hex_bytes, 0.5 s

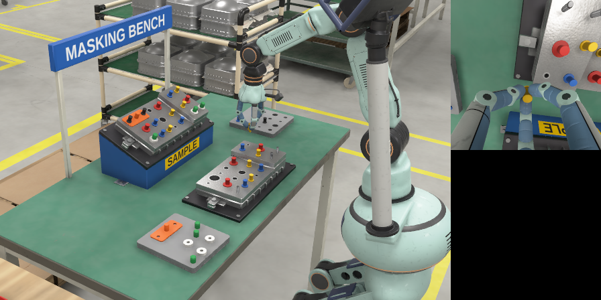R 115 821 1753, 1 100 0, -78 1 -63, 7, tips 0 -10 146, 11 6 146, -11 6 146. Base. Camera 949, 2 46 89, 100 -4 0

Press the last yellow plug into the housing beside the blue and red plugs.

92C9718BF8027FB7E8FFF800800800800800800800800800800800800
